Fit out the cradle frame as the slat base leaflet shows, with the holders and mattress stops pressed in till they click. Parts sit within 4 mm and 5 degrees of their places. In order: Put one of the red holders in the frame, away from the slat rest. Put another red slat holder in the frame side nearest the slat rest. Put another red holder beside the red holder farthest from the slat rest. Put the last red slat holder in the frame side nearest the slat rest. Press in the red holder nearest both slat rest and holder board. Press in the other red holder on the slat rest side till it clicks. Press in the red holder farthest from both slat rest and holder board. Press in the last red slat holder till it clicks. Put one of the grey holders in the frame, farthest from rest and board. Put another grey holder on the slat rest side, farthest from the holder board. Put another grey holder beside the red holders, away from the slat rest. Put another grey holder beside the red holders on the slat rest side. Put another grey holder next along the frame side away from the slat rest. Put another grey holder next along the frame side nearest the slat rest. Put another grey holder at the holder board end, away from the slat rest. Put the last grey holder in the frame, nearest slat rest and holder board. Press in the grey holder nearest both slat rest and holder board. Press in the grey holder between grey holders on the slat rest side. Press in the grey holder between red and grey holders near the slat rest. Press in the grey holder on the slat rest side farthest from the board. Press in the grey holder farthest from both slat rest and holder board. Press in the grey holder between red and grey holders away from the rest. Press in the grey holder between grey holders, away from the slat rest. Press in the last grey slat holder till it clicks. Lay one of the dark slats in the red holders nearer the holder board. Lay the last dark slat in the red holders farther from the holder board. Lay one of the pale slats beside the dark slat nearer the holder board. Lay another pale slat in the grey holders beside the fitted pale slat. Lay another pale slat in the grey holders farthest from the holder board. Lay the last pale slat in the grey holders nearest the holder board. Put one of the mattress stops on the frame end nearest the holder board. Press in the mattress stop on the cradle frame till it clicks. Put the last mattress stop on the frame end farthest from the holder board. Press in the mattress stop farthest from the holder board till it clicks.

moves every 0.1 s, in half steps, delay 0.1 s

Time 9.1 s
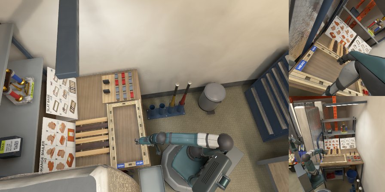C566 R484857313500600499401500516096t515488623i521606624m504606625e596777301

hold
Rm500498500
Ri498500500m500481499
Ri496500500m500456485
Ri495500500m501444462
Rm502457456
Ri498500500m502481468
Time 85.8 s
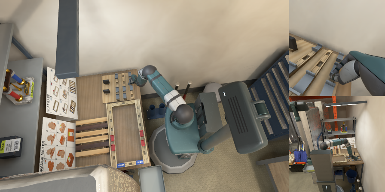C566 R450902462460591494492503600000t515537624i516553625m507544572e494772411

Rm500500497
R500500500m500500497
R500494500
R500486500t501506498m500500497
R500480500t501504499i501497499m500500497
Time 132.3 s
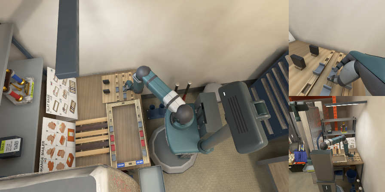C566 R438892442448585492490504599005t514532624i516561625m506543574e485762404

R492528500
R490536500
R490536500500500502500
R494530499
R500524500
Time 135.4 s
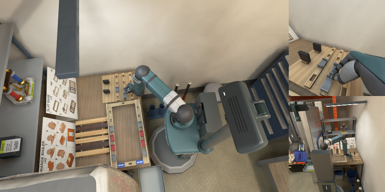C566 R442889432448585488490509599000t515537624i516554626m506544567e483757401

R545494412488500497500t501506499i501493498
R543498412488500497500t501507498m500500499
R546502410488500497500m500500498
R546502410488500499500i501493497
R545502412488500499500t501505499i501494498
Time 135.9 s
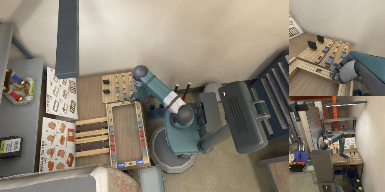C566 R455887408450584479491519598000t515538624i516553626m506544567e480752397

R545502412488500499500i501495498
R546502410486500499500t501504499
R543502413486500499500i501495498m500500501
R534512434490500500500m500500502
R523522454492500498500t500504499
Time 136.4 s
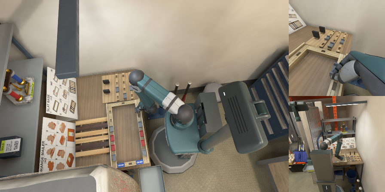C566 R468888384451582470492530595000t515537625i516553626m506544566e474755391

R510516476
hold
hold
R500500500
R500502500
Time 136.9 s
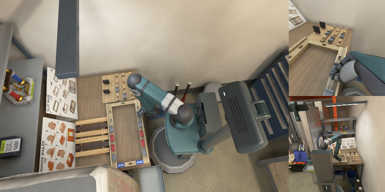C566 R471891378451581468492533594000t515537625i517553625m506544567e472760389

R500514500
R500526502501500502500
R499526504
R499522506
R502516500
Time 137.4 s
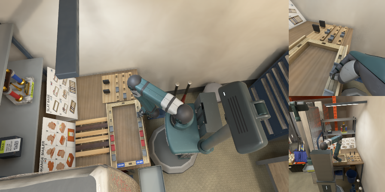C566 R471895379450581468492532594000t515537625i517553625m506544567e472765389

R501514494t501507498i500498500m500500501
Ri499500500
R500504500t501509497
Rt502510497i500499500m500500499
Rt502511497m500500498
